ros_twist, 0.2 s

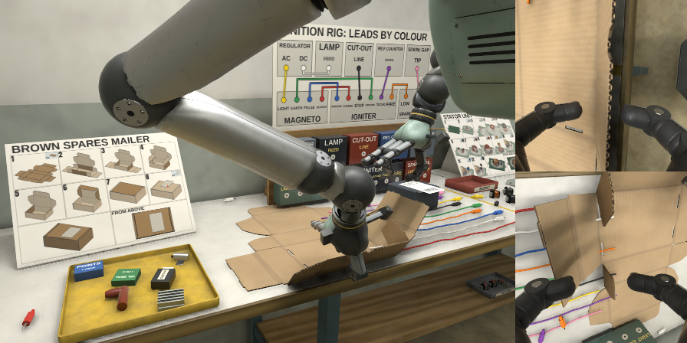R 464 -172 171, 0 37 -93, 1 93 37, 45, tips 0 -32 129, 23 102 129, 0 31 130, -23 102 130. L 365 56 41, 44 -32 -84, -88 4 -47, 34, tips 0 27 129, 23 -103 129, 0 -25 131, -23 -103 129. Base. Camera -200 496 416, 89 -38 -25, -39 -92 -1

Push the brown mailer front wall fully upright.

right_twist: {linear: {x: 0.000, y: 0.000, z: 0.000}, angular: {x: 0.00, y: 0.00, z: 0.00}}
right_gripper: {position: 0.046}
right_thumb: {thumb_x: 0.000, thumb_y: 0.000, thumb_z: 0.000}
right_index: {index_x: 0.000, index_y: 0.000, index_z: 0.000}
right_middle: {middle_x: 0.000, middle_y: 0.000, middle_z: 0.000}
right_ring: {ring_x: 0.000, ring_y: 0.000, ring_z: 0.000}
left_twist: {linear: {x: 0.003, y: 0.001, z: -0.003}, angular: {x: 0.00, y: 0.00, z: 0.00}}
left_gripper: {position: 0.034}
left_thumb: {thumb_x: 0.000, thumb_y: 0.000, thumb_z: 0.000}
left_index: {index_x: 0.000, index_y: 0.000, index_z: 0.000}
left_middle: {middle_x: 0.000, middle_y: 0.000, middle_z: 0.000}
left_ring: {ring_x: 0.000, ring_y: 0.000, ring_z: 0.000}
cmd_vel: {linear: {x: 0.000, y: 0.000}, angular: {z: 0.00}}
